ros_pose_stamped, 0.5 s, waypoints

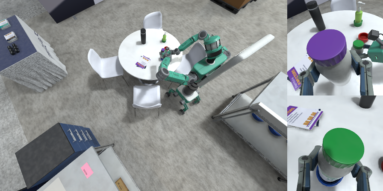R 618 140 842, 70 46 -54, 45 -88 -15, 53. L 529 257 1022, 81 -29 -50, -34 -94 0, 54. Base. Camera -208 1008 2160, 31 -17 -94, -56 -83 -3
right_pose: {position: {x: 0.6182, y: 0.1400, z: 0.8416}, orientation: {x: -0.862, y: -0.172, z: -0.443, w: 0.177}}
right_gripper: {position: 0.0525}
left_pose: {position: {x: 0.5292, y: 0.2571, z: 1.0215}, orientation: {x: 0.853, y: -0.150, z: 0.492, w: 0.086}}
left_gripper: {position: 0.0536}
base: {forward: 0.0000, left: 0.0000, turn_left: 0.000}

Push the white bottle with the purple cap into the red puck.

right_pose: {position: {x: 0.6165, y: 0.1412, z: 0.8396}, orientation: {x: -0.858, y: -0.199, z: -0.455, w: 0.132}}
right_gripper: {position: 0.0433}
left_pose: {position: {x: 0.5286, y: 0.2563, z: 1.0218}, orientation: {x: 0.854, y: -0.150, z: 0.491, w: 0.085}}
left_gripper: {position: 0.0441}
base: {forward: 0.0002, left: 0.0006, turn_left: 0.000}
